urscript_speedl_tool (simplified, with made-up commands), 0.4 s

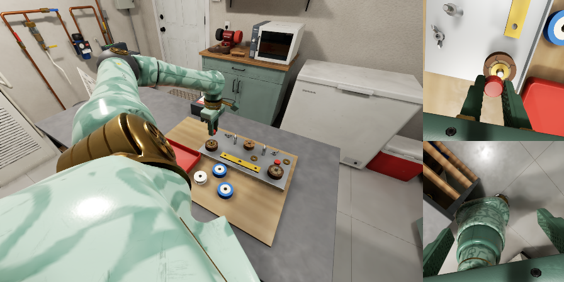R 369 412 -93, 0 100 0, 44 0 -90, 110. L 7 456 564, 1 100 -1, -51 0 -86, 23. Base. Head 64 42. Camera 575, 0 67 74, 100 0 0

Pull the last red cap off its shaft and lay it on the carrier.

right: speedl(in_tool([0.000, 0.000, 0.000, 0.00, 0.00, 0.00]), a=5)
right: rq_move(0)
left: speedl(in_tool([0.013, -0.123, 0.158, 0.00, 0.00, 0.00]), a=5)
left: rq_move(255)
set_base([0.000, 0.000, 0.000])
set_head([0.00, 0.00])
